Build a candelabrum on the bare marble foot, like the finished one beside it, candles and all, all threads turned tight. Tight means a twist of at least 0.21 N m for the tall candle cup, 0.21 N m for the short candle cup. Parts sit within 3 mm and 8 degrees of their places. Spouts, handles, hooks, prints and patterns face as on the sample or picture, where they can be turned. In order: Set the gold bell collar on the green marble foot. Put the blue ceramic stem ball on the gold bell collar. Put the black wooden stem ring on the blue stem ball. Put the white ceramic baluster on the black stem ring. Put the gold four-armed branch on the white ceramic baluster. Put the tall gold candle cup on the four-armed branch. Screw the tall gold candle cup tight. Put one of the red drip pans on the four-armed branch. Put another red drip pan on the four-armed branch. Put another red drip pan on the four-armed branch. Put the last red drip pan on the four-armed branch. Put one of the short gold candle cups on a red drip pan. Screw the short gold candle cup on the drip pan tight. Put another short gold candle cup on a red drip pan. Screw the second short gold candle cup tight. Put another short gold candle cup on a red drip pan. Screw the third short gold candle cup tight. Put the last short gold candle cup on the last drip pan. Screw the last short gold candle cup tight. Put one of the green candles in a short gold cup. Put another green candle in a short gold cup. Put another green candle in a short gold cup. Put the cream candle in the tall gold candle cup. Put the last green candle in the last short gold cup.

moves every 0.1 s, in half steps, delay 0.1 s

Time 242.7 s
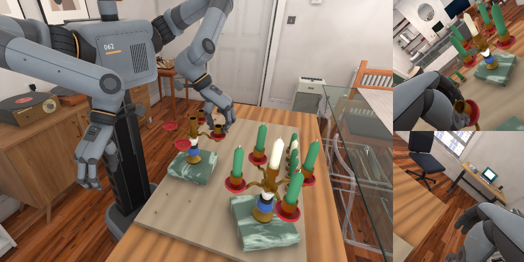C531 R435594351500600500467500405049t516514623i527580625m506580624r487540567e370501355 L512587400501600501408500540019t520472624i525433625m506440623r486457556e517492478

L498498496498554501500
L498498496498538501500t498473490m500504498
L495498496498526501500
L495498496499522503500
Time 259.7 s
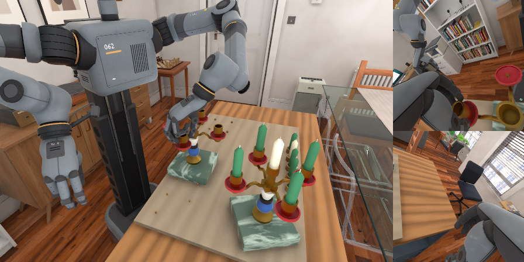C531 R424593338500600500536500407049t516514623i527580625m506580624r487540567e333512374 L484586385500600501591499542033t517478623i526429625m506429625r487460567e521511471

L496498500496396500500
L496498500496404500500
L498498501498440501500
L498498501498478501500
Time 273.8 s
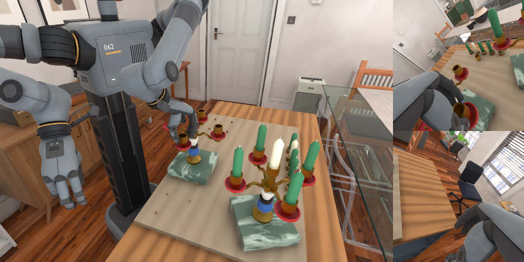C531 R424593338500600500536500407049t516514623i527580625m506580624r487540567e333512375 L484586385500600499433500425033t517478623i526428625m506429624r487460565e490501442

L503500501499396503500
L501502502498398501500r500500501
L501502502498396501500
L501500502498396501500e545516526
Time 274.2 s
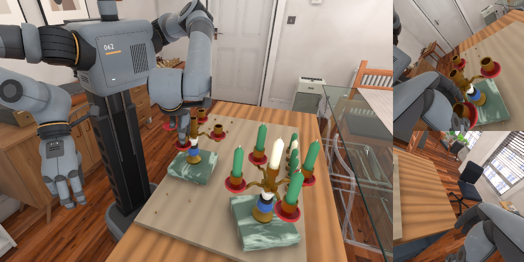C531 R424593338500600500536500407049t516514623i527580625m506580624r487540567e333512375 L484586386500600499506499400033t517478623i526428625m506429624r487460565e494512441

L501500502498396501500r500500501
L499500503498396501500
L499500503499396503500
L500498500499396503500
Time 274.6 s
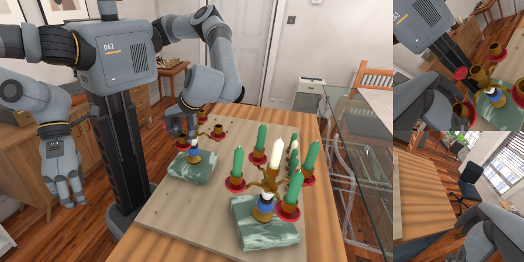C531 R424593338500600500536500407049t516514623i527580625m506580624r487540567e333512375 L484586386501600500576499435033t517478623i526428625m506429624r487460566e506515449

L500498500496396502500e559474580
L497498499496396502500
L496498500496396502500
L496500502497396499500
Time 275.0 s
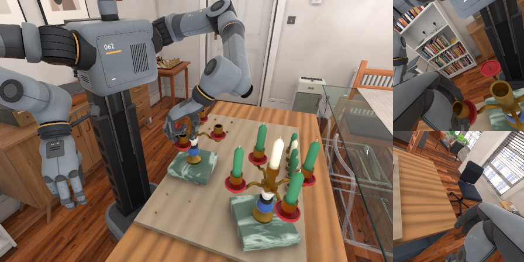C531 R424593338500600500536500407049t516514623i527580625m506580624r487540567e333512375 L484586385500600501600500508033t517478623i526428625m506429624r487460567e518510465

L498498501497396499500
L497498499496396500500
L495498498496398500500
L496496500496428502500
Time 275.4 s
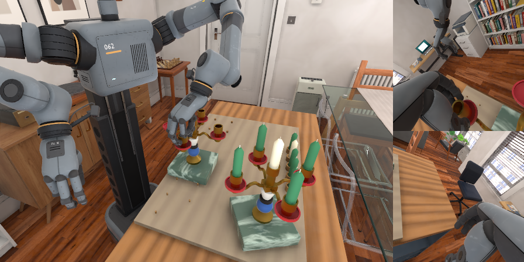C531 R424593338500600500536500407049t516514623i527580625m506580624r487540567e333512375 L484586385500600501564499577033t517478623i526428625m506429624r487460567e520498478

L498496501497470499500
L500500500499494498500
L503502501
hold
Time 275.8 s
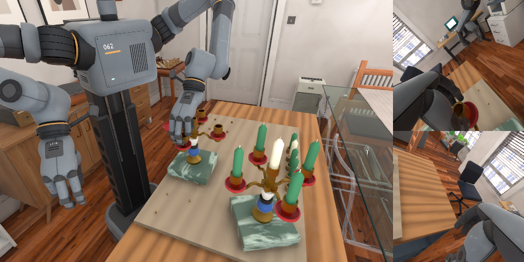C531 R424593338500600500536500407049t516514623i527580625m506580624r487540567e333512375 L483586385500600500535500594033t517478623i526428625m506429624r487460567e514488477

hold
L496498502
L496498502
hold
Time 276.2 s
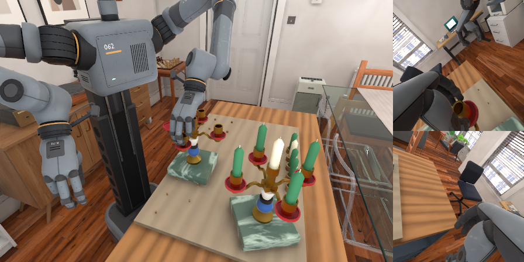C531 R424593338500600500536500407049t516514623i527580625m506580624r487540567e333512375 L484586385500600500536500593033t517478623i526428625m506429624r487460567e514488477

hold
L500502500500502500500i500501500
L500502500500506500500t500495501i499507500m500506501
R500500500 L500500500500522500500t500489501i499511500m500511501
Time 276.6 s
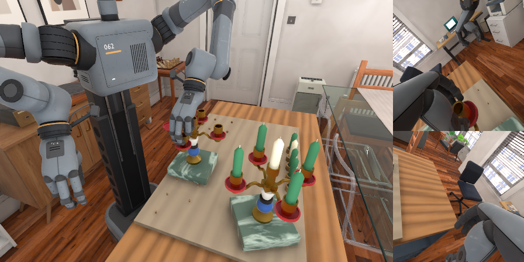C531 R424593338500600500536500407049t516514623i527580625m506580624r487540567e333512375 L483586385500600500536500593032t517478623i526429625m506429624r487460567e514488477

L500500500500542500500t500494499i500503499m500503499
L503502501502568499500t501484496i499507498m500506497r500500497e535570498
Re498506501 L503502501502592499500t502474490i499511496m500510494
L502500499502602499500t502474491i499514496m500512495r500500497
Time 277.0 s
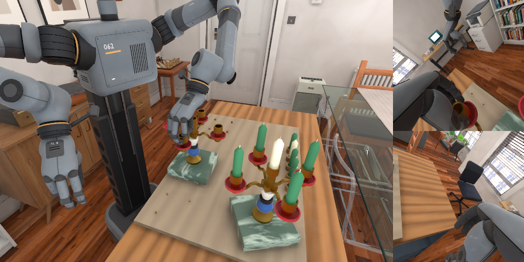C531 R424593338500600500536500407049t516514623i527580625m506580624r487540567e333512374 L483586386501600500563500577023t518473624i525434625m506433624r487460566e520498478

L499500498502602499500t502474490i499515495m500514494r500500497
L499500498502604499500r500500497
L499500498502604499500m500514495r500500497e457532416
L499500498502604499500r500500497
